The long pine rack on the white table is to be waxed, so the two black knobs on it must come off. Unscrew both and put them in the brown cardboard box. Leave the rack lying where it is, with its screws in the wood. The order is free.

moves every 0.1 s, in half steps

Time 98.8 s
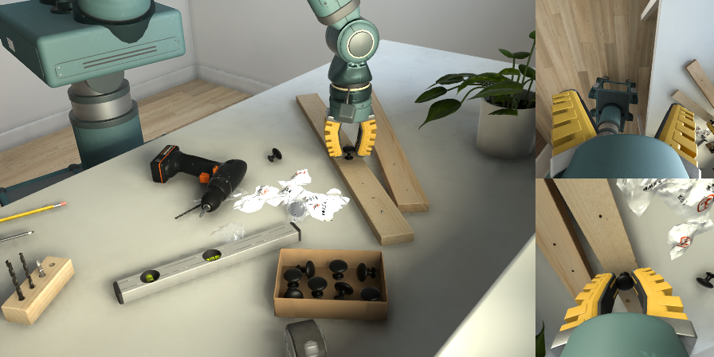C530 R532612463500600500400500493021e487492460 L499542619500600500559500419087e426452619

R500500500500390500500
R500502500500388500500
R500502500500394500500e480518475
R500500500500422500500
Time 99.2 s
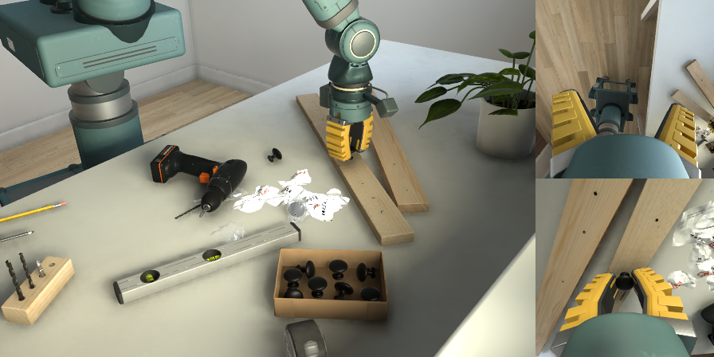C530 R532612463500600500434500425021e483495455 L499542619500600500559500419087e426452619

R500500500500452500500
R500496500500478500500
R500492500
R500486500
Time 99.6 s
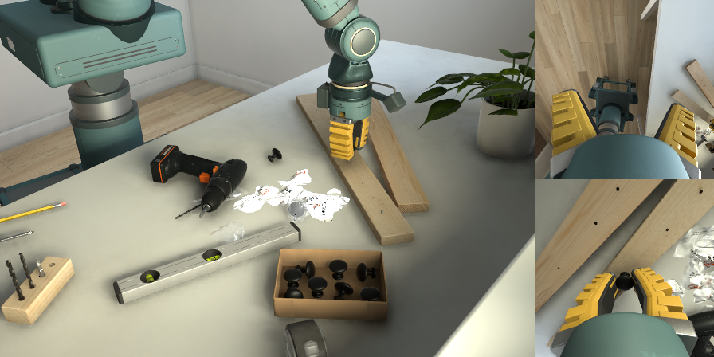C530 R532611463500600500446500416021e481495454 L499542619500600500559500419087e426452619

R500484500
R500484500
R500486500
hold
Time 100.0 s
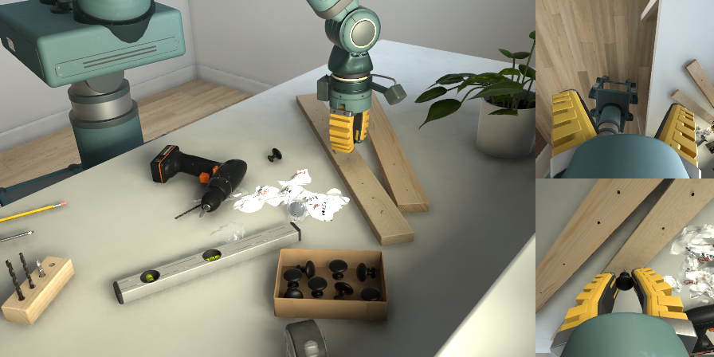C530 R532607463500600500446500416021e480492454 L499542619500600500559500419087e426452619

hold
R500500500500500500507
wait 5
R500492500
R500482497500504500500
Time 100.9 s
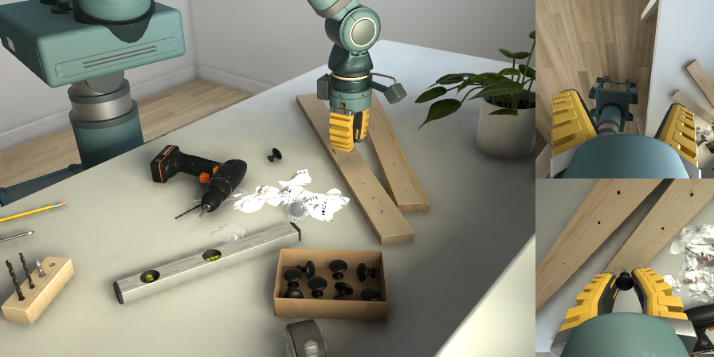C530 R532607463500600500446500416021e480492454 L499542619500600500559500419087e426452619

R498472484500516500500
R497470469500530500500
R495472448499550499500
R492480428499570499500
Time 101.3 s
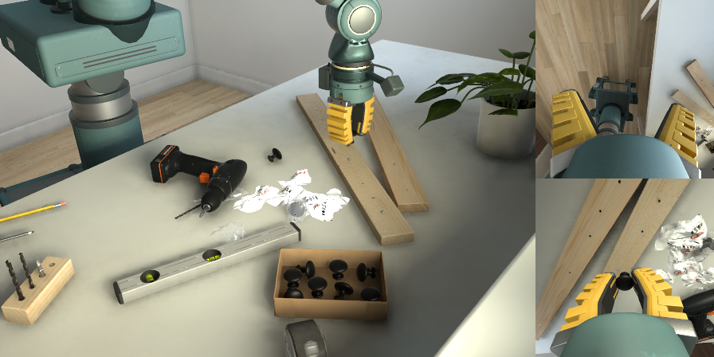C530 R531601456501600499429500430021e477487454 L499542619500600500559500419087e426452619

R492490414499584499500e480500486
R492496402497594497500
R491500398499598496500
R492500400499596496500
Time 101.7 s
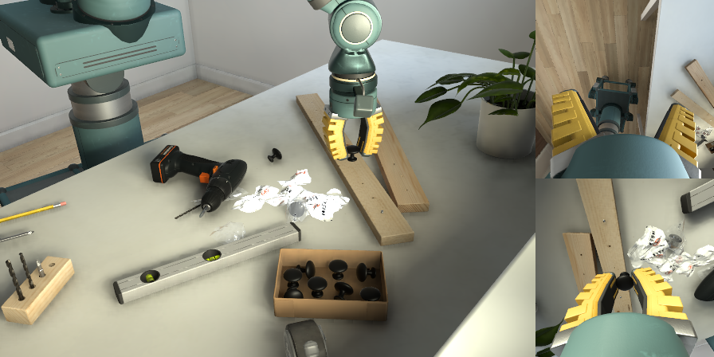C530 R529599436502600498401501490021e473488451 L499542619500600500559500419087e426452619

R491500398499598496500
R491500398500600494500
R491500401499598493500
R491500401499596493500
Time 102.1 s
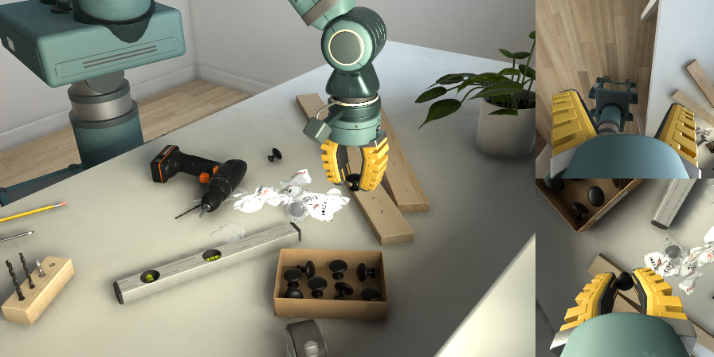C530 R527600415503600496420505560021e473493448 L499542619500600500559500419087e426452619

R492500400500598494500e498544484
R492502402500594494500e500552483
R492508408500586494500
R494514418500572494500
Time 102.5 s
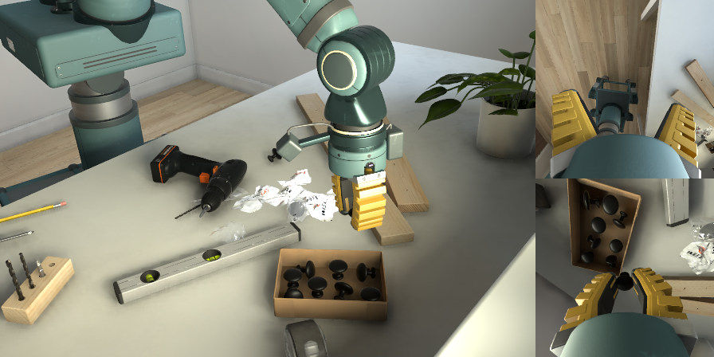C530 R526600396504600494470507595021e473504445 L499542619500600500559500419087e425452619

R495522436500552494500
R495524453499534496500
R496520473499514499500
R498516484
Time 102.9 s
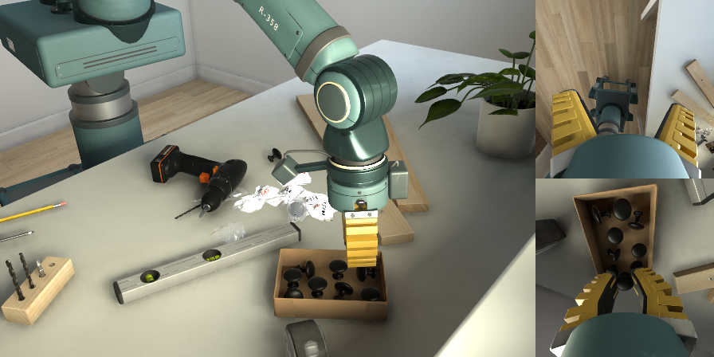C530 R525605383505600493505507600021e474517444 L499542619500600500559500419087e425452619

hold
R500504500500500500500
hold
hold
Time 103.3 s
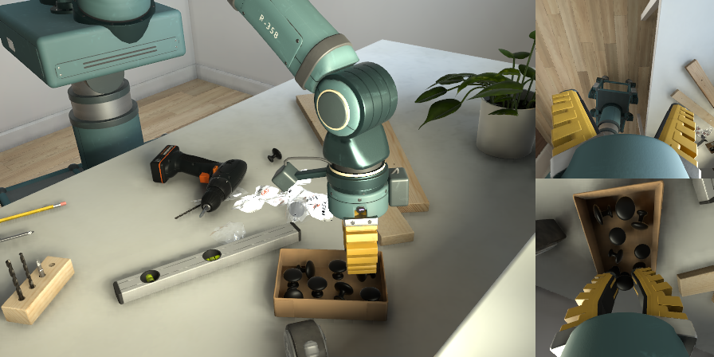C530 R525606382505600493505507600021e474519443 L499542619500600500559500419087e425452619

R499504501
R497512503
R499524504
R500530503
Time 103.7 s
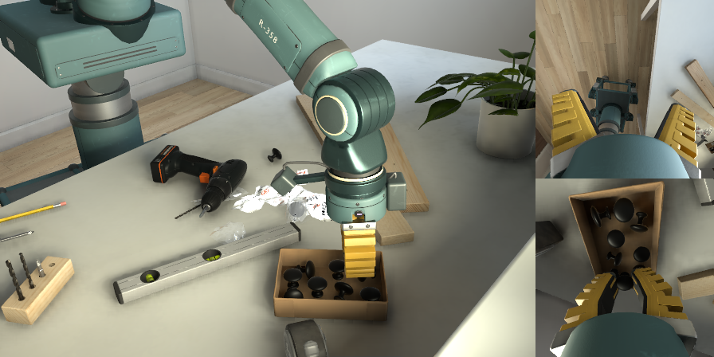C530 R524608383505600493505507600021e474520443 L499542619500600500559500419087e425452619

R501526501
R500518500500500500514
R500508500
hold
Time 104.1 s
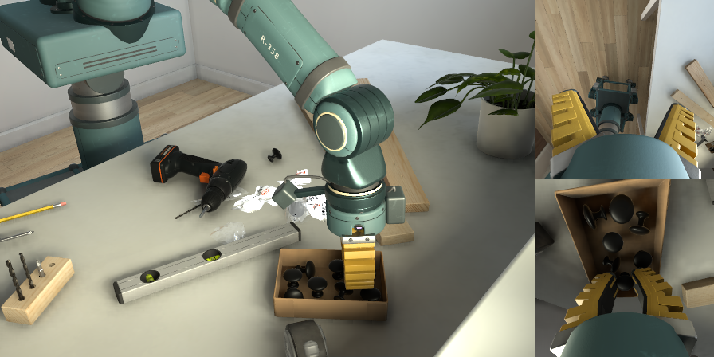C530 R524612383505600493505507600021e475524444 L499542619500600500559500419087e425452619

hold
hold
hold
hold
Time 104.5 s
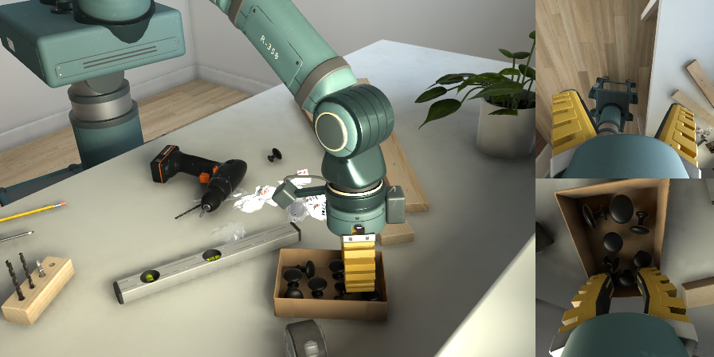C530 R524612383505600493505507600034e475524444 L499542619500600500559500419087e425452619

hold
R500494500
R499486501
R497468503
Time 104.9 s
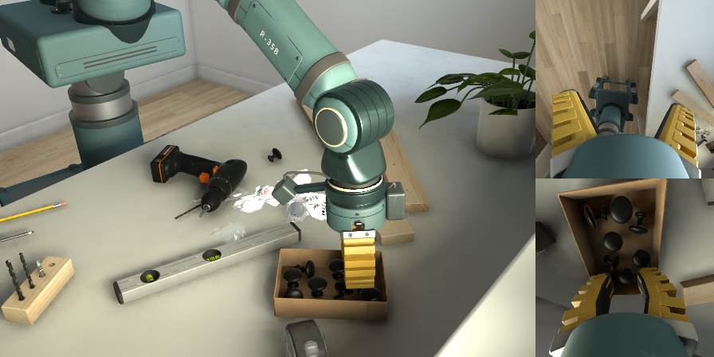C530 R524611383505600493505507600035e474522443 L499542619500600500559500419087e425452619

R494452506500500500540
R489438514500500500540
R485428524500500500540
R482426530500500500540
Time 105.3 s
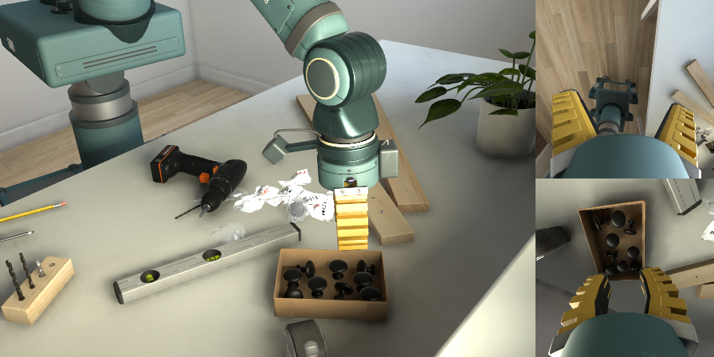C530 R522597387505600492505507600052e472506444 L499542619500600500559500419087e426452619

R479436530500500500540
R482454524500500500522
R489470517
hold
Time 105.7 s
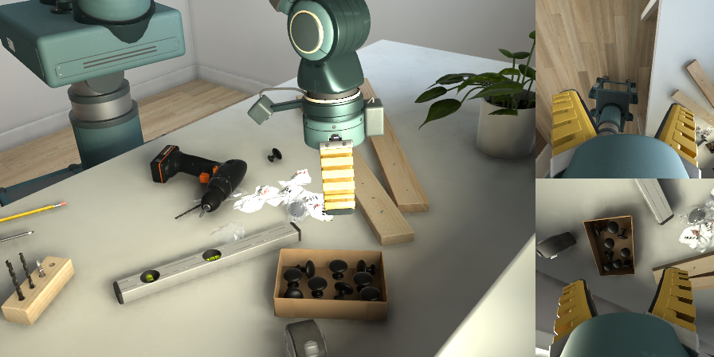C530 R518588392505600492505508600086e469492447 L499542619500600500559500419087e426452619

R499496501
hold
hold
hold
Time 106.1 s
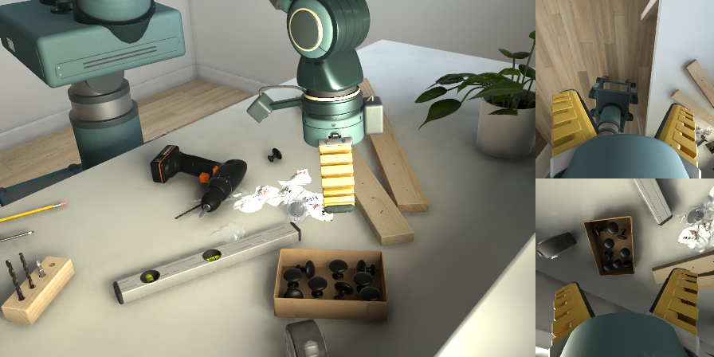C530 R518587392505600492505508600087e469491447 L499542619500600500559500419087e425452619

hold
hold
hold
hold
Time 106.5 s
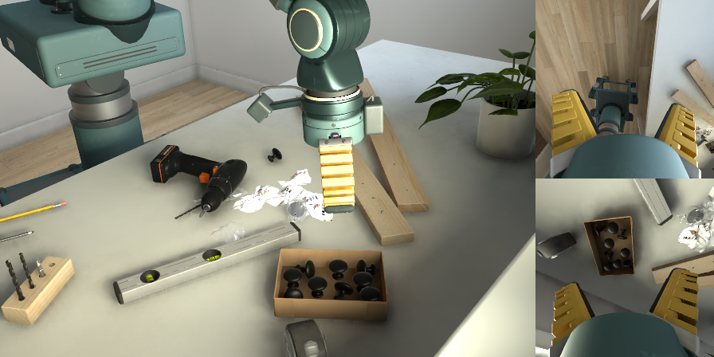C530 R518587392505600492505508600087e469492447 L499542619500600500559500419087e425452619

hold
hold
hold
hold
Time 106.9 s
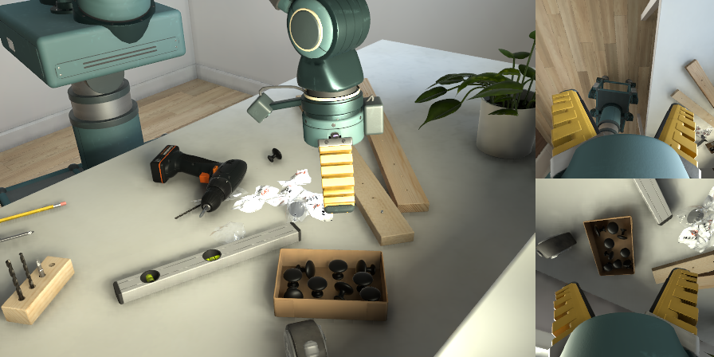C530 R518587392505600492505508600087e469492447 L499542619500600500559500419087e425452619

done
